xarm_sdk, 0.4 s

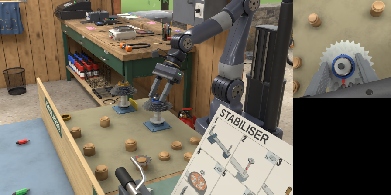R 440 46 1004, 54 12 -83, 23 -97 0, 49. Base. Camera 987 1044 1457, -42 -83 -37, -89 45 -1
arm.set_servo_cartesian([440.4, 46.0, 1004.4, 180.0, -33.5, 13.1])
arm.set_gripper_position(377)
base.move(0.0, 0.0, 0.0)

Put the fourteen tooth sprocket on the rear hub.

arm.set_servo_cartesian([445.6, 52.1, 1024.1, 179.9, -33.5, 13.6])
arm.set_gripper_position(570)
base.move(0.1, 0.0, 0.0)
